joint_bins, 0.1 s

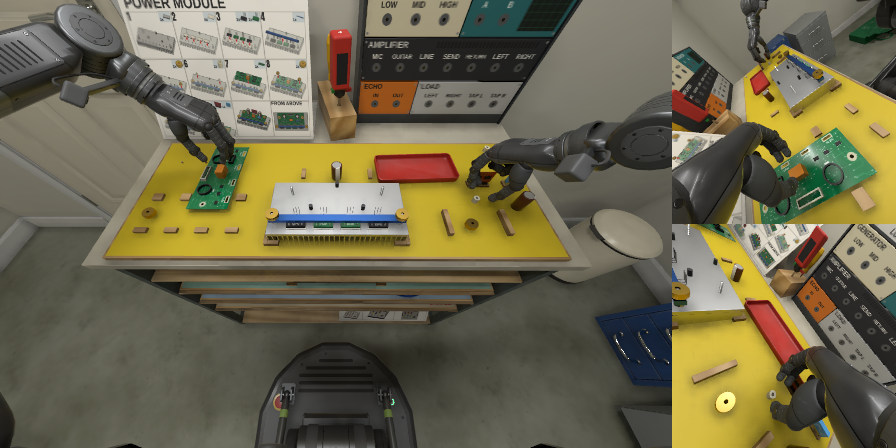R joints 130 78 -114 116 91 -54 9, 492 -310 54, 0 0 -100, 87 50 0, 29, tips 15 25 124, 24 69 125, 6 69 125, -10 40 66, -21 39 59. L joints 121 47 -112 69 141 -78 -76, 569 270 73, -5 0 -100, 0 100 0, 29, tips 15 -25 124, 23 -69 125, 6 -69 125, -10 -40 66, -22 -39 60. Torso joints 148. Base. Head 0 45. Camera 181 0 409, 53 0 -85, 0 -100 0

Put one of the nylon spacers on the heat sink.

128 128 128 128 128 128 128 77 128 128 128 128 128 128 128 128 128 128 128 128 128 128 128 127 128 128 128 128 128 128 78 128 128 128 128 128 128 128 128 128 128 128 128 128 128 128 128 128 128 128 128 128
